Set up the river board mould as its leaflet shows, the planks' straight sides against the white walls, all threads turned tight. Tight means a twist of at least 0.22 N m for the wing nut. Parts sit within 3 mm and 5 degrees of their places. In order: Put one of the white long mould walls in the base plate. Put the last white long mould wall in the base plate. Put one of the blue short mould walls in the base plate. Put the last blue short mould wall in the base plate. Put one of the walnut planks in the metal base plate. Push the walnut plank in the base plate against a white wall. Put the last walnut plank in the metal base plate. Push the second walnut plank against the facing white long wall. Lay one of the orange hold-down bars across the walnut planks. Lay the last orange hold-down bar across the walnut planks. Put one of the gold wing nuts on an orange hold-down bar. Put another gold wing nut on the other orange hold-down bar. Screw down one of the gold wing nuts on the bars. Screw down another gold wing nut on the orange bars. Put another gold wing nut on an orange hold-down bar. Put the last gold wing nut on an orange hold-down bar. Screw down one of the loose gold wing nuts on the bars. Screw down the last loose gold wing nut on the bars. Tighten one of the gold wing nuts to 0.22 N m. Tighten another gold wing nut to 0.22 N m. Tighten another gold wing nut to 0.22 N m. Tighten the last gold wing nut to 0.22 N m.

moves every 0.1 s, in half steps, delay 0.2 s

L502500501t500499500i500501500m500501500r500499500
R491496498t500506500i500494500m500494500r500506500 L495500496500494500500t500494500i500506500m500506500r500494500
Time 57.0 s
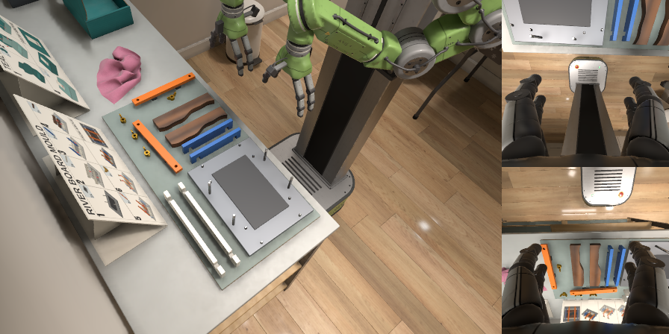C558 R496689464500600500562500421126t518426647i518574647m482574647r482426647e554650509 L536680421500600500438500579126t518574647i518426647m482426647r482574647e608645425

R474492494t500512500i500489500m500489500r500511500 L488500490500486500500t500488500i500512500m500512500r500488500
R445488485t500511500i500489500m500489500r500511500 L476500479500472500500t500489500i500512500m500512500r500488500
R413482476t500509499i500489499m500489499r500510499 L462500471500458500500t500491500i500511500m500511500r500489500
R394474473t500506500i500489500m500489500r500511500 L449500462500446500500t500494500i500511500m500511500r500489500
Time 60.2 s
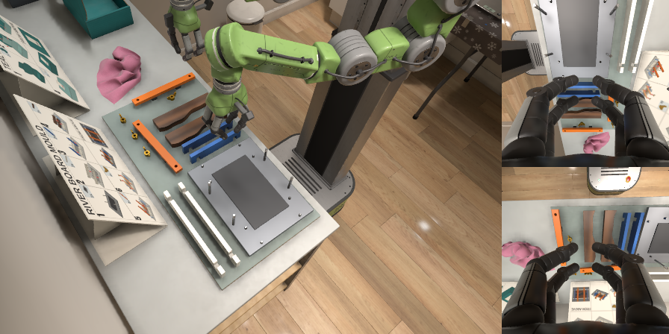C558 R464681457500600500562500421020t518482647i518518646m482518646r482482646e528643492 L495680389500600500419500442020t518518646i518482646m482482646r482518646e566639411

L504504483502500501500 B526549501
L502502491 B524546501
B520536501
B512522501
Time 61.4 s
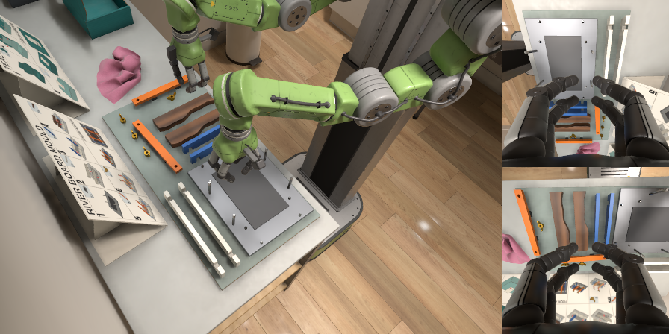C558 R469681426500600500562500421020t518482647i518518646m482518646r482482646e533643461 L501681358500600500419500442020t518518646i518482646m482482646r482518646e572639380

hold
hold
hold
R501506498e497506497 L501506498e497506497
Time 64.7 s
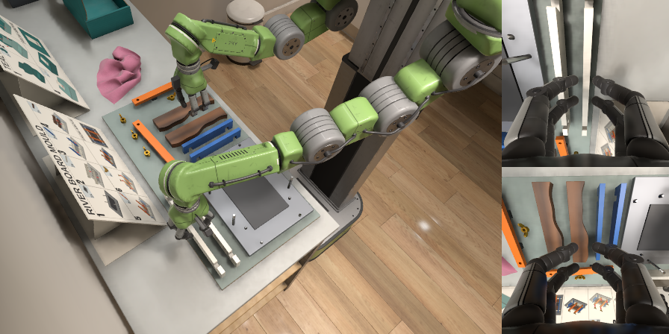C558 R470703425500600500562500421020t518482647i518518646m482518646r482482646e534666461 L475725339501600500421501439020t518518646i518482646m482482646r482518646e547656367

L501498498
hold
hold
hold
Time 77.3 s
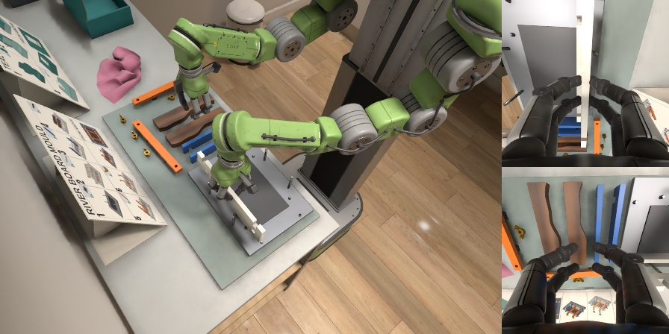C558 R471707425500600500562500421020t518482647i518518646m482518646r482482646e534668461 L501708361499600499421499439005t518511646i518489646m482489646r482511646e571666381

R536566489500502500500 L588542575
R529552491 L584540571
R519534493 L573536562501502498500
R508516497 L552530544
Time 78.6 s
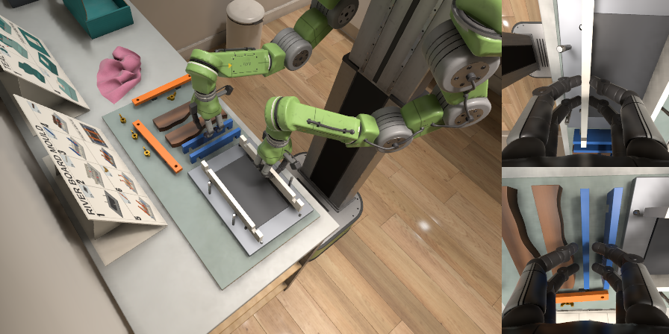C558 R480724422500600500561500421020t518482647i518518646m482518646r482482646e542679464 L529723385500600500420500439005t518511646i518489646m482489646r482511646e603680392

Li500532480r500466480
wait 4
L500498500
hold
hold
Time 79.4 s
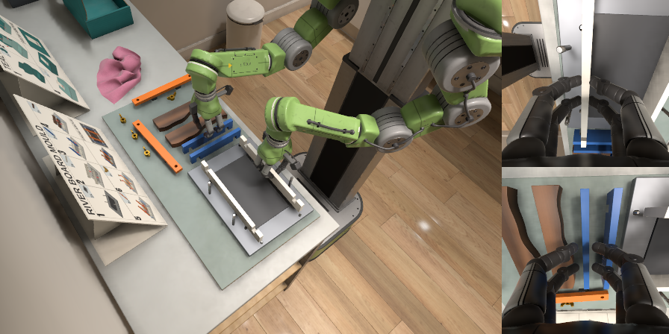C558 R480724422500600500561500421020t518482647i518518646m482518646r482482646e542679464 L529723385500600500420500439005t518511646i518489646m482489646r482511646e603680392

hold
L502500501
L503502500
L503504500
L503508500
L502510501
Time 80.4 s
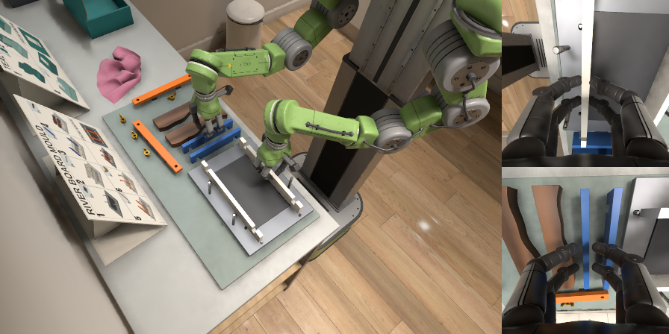C558 R480724422500600500561500421020t518482647i518518646m482518646r482482646e542679464 L528725384500600500420500439005t518511646i518489646m482489646r482511646e603681392

L502506501
hold
R500500500
hold
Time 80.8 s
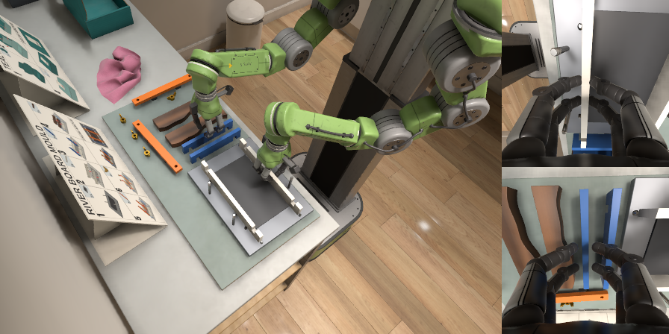C558 R480724422500600500561500421020t518482647i518518646m482518646r482482646e542679464 L528726384500600501420500439005t519511646i518489646m482489646r482511646e603682392

R503502500 Lt500484492i500524487m500525488r500475487
R503512500499500502500 Lt500495498i500508497m500508497r500492497
R503522500 Lt500501500i500499500m500499500r500501500
R502528501 Lt500501500i500499500m500499500r500501500
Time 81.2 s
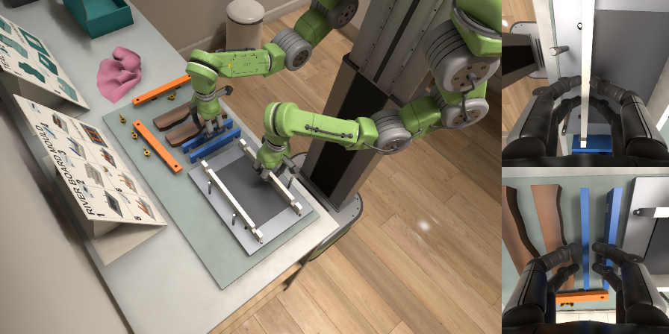C558 R480725422500600500561500421020t518482647i518518646m482518646r482482646e542679464 L528727384500600500420500439005t518511646i518489646m482489646r482511646e603682392

R502526501t500503500i500497500m500497500r500503500 L502500501t500502500i500499500m500499500r500501500
R502516501t500505500i500495500m500495500r500504500 Lt500502500i500498500m500498500r500502500
R502506501t500505500r500505500 L502498501t500503500i500497500m500497500r500503500
Rt500505500i500495500m500495500r500505500 Lr500503499
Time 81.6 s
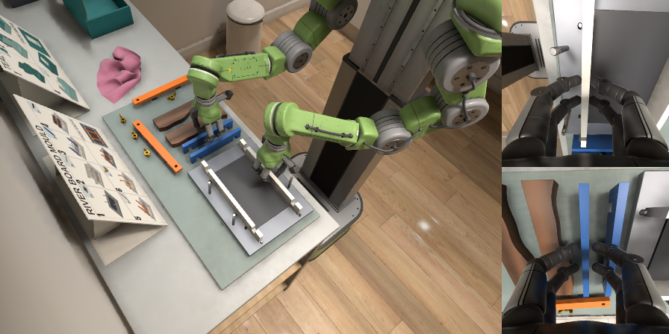C558 R480729421500600500561500421020t518482647i518518646m482518646r482482646e542682464 L528727384500600500420500439010t519513646i518487646m482487647r482513647e603682392

Rt500505500i500495500m500495500r500505500 Li500498500m500497500r500504500
Rt500501500i500501500m500499500r500505500 Lt500501500i500498500
Rt500505497i500492497m500493497r500507497 Lt500501500m500498500
Rt500515493i500479490m500479490r500519491 Lt500501500i500498500
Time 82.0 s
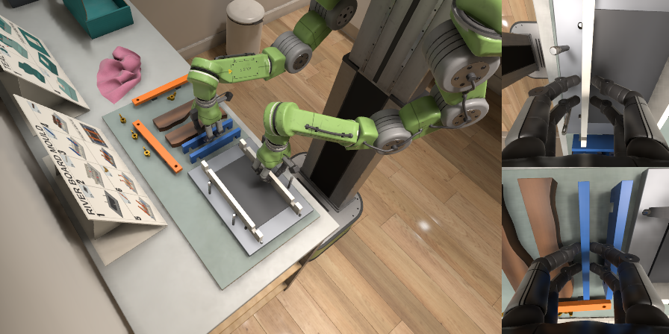C558 R480731422500600500561500421010t518488647i518513647m482513647r482487647e542683465 L528727384500600500420500439015t518516646i518484646m482484647r482516646e603682392

Rt500523488i500467481m500468481r500530482
Rt500524487i500466479m500466479r500532480 Lt500501501
hold
Rm500467480 L503496500
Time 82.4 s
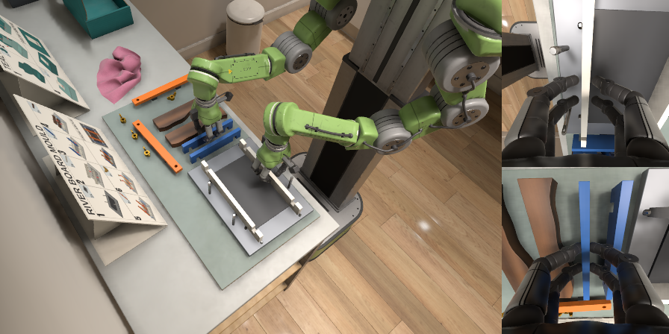C558 R480731422500600500561500421006t518490646i518512646m482511646r482489646e542683465 L528727384500600500420500439019t518517646i518482646m482482647r482518647e603682392

Ri500467480 L503492500
L502480501
L502468501
L502450501
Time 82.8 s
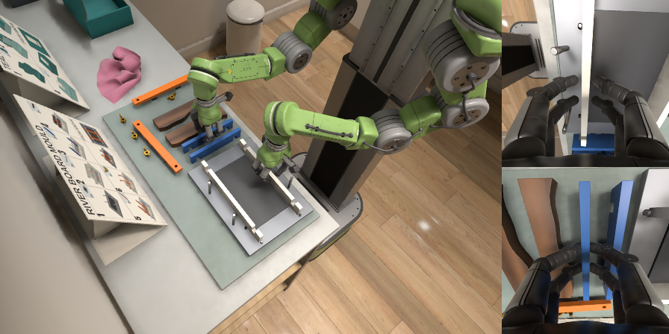C558 R480731422500600500561500421005t518490646i518511646m482511646r482489646e542683465 L528726384500600500420500440020t518518647i518482646m482482647r482518647e603682392

L503442500
L503448500
L503464500
L502480501
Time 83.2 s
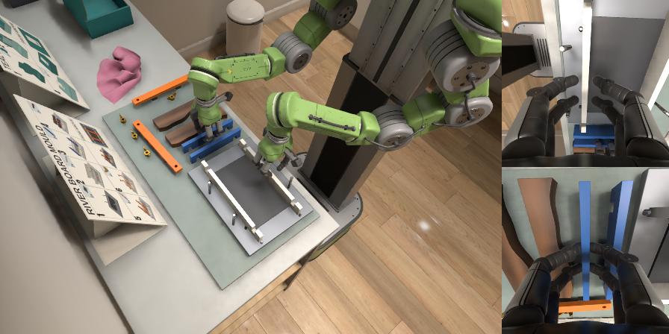C558 R480731422500600500561500421005t518490646i518512646m482511646r482489646e542683465 L528717384500600500420500440020t518518647i518482646m482482647r482518647e602677392

hold
hold
R503496500 L504498498
R503484500 L509498489
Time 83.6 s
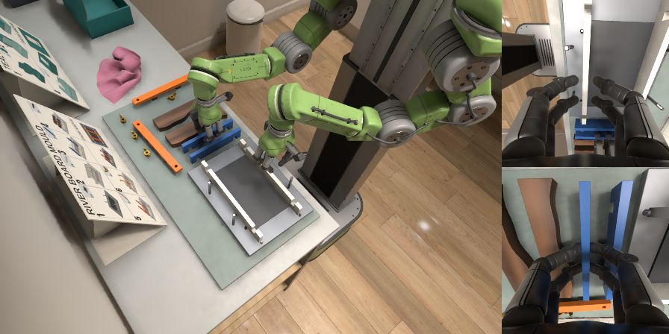C558 R480731422500600500561500421005t518490646i518512646m482511646r482489646e542683465 L528712384500600500420500440020t518518647i518482646m482482647r482518647e601674392

R505466497 L519500477
R513446482 L535500459
R524434465 L549500442
R542434439 L556500432
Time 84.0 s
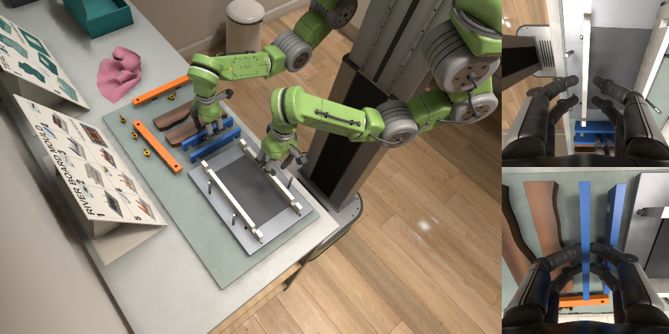C558 R480727421500600500561500421005t518490646i518512646m482511646r482489646e542681464 L531712381500600500420500440020t518518647i518482646m482482647r482518647e603674392

R556450419498502499500e494470476 L553500435
R560470412e496472473 L543500450e516494503
R555486420e495482472 L529500467
R540502444 L513500485
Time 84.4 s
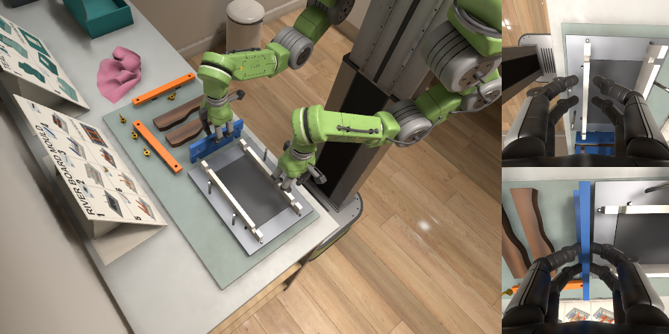C558 R488716410499600500561500421005t518490646i518512646m482511646r482489646e541675461 L540712369499600501420500439020t518518647i518482646m482482647r482518647e610673392

R523510470
R510508488 L502498501
R504502498498500499500
hold
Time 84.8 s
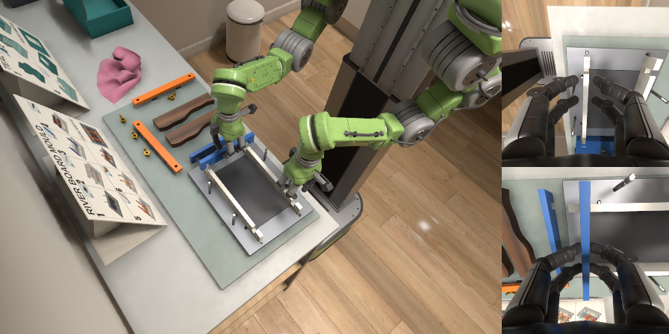C558 R496715397500600500560500420005t518490646i518512646m482511646r482490646e541674457 L544712365500600500420500440020t518518647i518482646m482482647r482518647e612673393

hold
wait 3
R502500501
R502502501
R502504501501498498500
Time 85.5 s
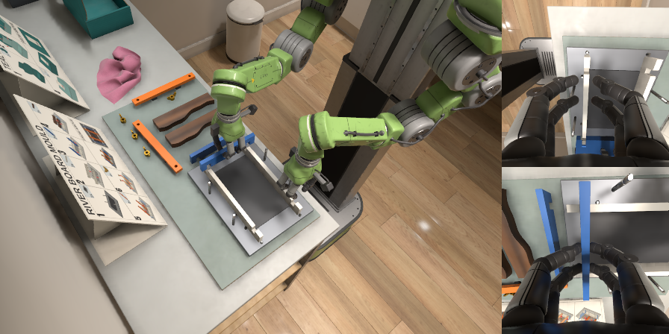C558 R497716397500600499560499420005t518490646i518511646m482511646r482490646e541674456 L544712365500600500420500439020t518518647i518482646m482482647r482518647e612673393

R502508501
R502510501
R502510501
R502510501
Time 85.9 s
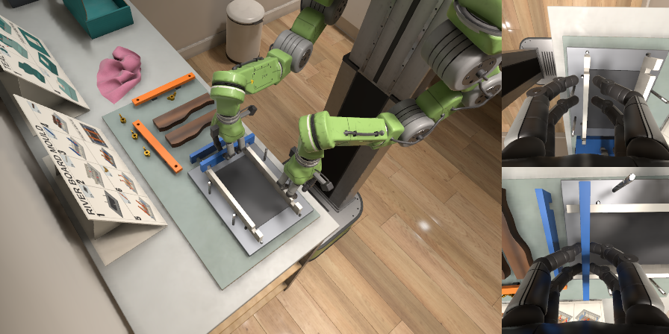C558 R497717397501600500561499421005t518490646i518511646m482511646r482489646e541675456 L544712365500600500420500439020t518518647i518482646m482482647r482518647e612673393

R502510501
R502510501
R502510501
R502510501499500502500
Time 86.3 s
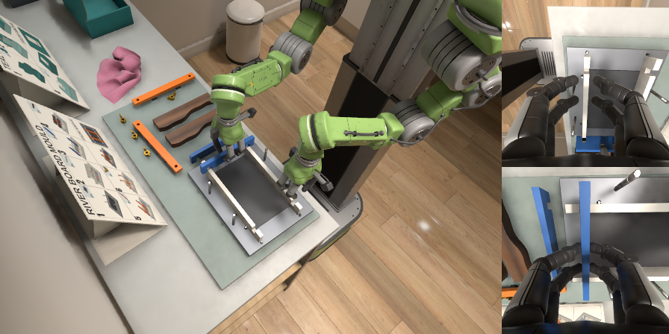C558 R497719397501600500561499421005t518490646i518511646m482511646r482489646e541676456 L544712365500600500420500439020t518518647i518482646m482482647r482518647e612673393

R502510501
R502510501
R502510501
R502510501
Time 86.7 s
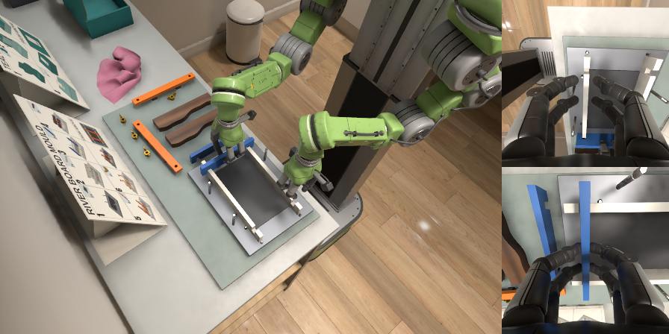C558 R497722397501600500561499421005t518490646i518511646m482511646r482489646e541678457 L544712365500600500420500439020t518518647i518482646m482482647r482518647e612673393

R502510501
R502510501
R502512501
R502510501
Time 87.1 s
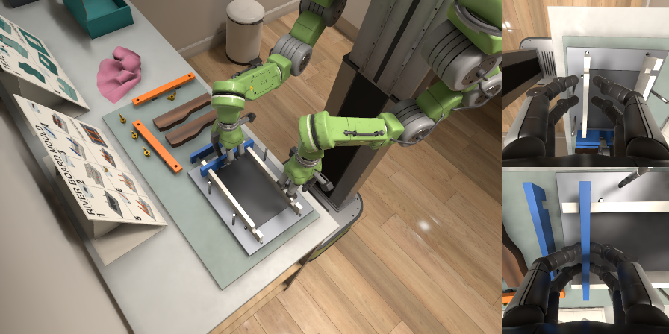C558 R496724397501600500561499421005t518490646i518512646m482511646r482489646e541679457 L544712365500600500420500439020t518518647i518482646m482482647r482518647e612673393

R502510501
R502508501
R502504501
hold
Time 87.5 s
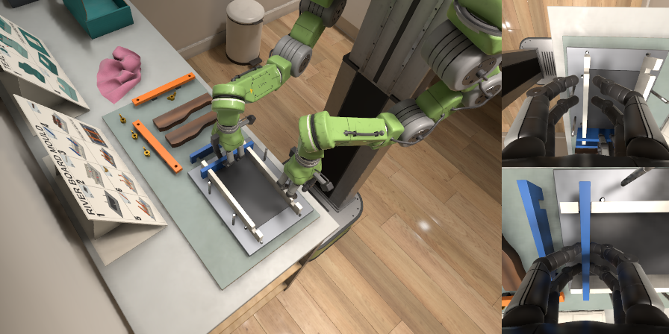C558 R497727397501600500561499421005t518490646i518512646m482511646r482489646e541680457 L544712365500600500420500439020t518518647i518482646m482482647r482518647e612673393

hold
Rt500515492i500477488m500478489r500522489
Rt500504499i500494498m500494498r500506498
Rt500499500i500501500m500501500r500499500
Rt500499500i500501500m500501500r500499500
Rt500498500i500501500m500501500r500499500
Rt500498500i500502500m500502500r500498500
Rt500495500i500504500m500504500r500496500
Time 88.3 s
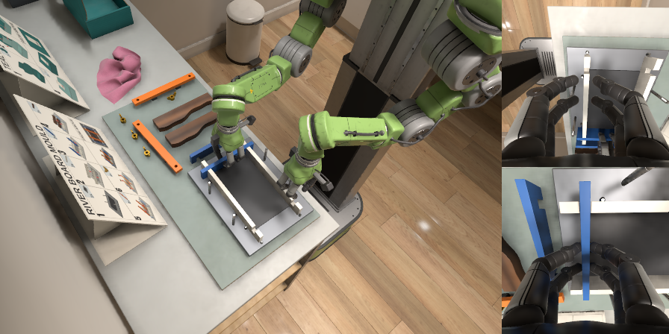C558 R497727397501600499561499421009t518488646i518514646m482513646r482487646e541680457 L544712365500600500420500439020t518518647i518482646m482482647r482518647e612673393

Ri500505500m500505500r500495500
Ri500503500m500503500
Ri500501500
Rt500499500
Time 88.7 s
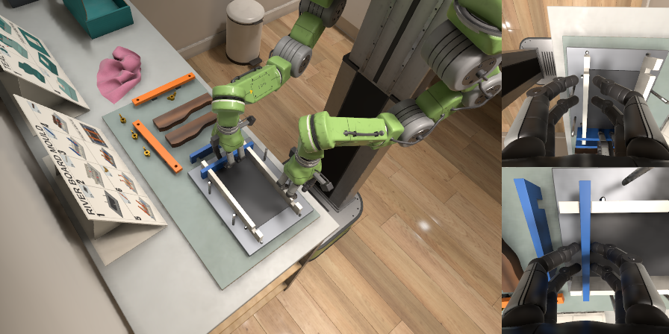C558 R497728397501600500561499421017t518484646i518517646m482516646r482484646e542681457 L544712365500600500420500439020t518518647i518482646m482482647r482518647e612673393

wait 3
R502496501
R502494501
R502488501 L499500504500502500500
R502476501 L488500514500510500500
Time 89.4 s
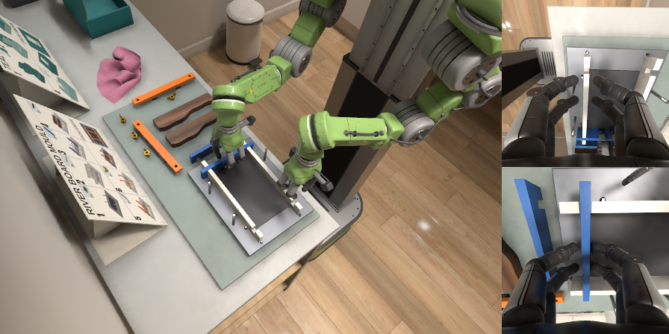C558 R497727397501600500561499421020t518482646i518518647m482518646r482482646e542680457 L544712365500600500420500439020t518518647i518482646m482482647r482518647e612673393

R495466509t500496500i500504500m500505500r500496500 L472502526500522500500
R477464530t500490500i500510500m500510500r500490500 L452506541499538502500
R458468556t500485500i500515500m500515500r500485500 L436510556499552502500
R440476580t500484500i500516500m500516500r500484500 L423512569500562500500
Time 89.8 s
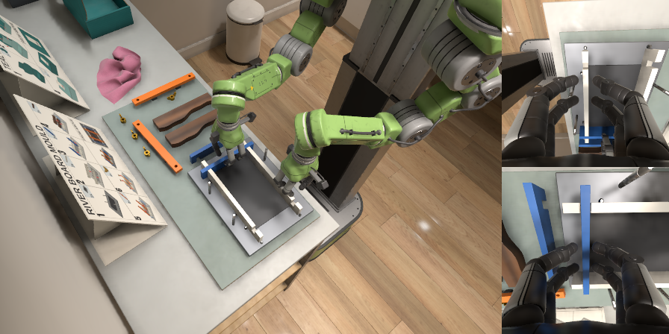C558 R497724397500600499561499421020t518482646i518518647m482518646r482482646e541679457 L542712366500600500418500443020t518518647i518482646m482482647r482518647e610672392

R429484595 L415510575500568500500
R424488598t500495500 L414510576502568501500
R423488600 L414512576503568503500
R426488600 L415512575502568504500
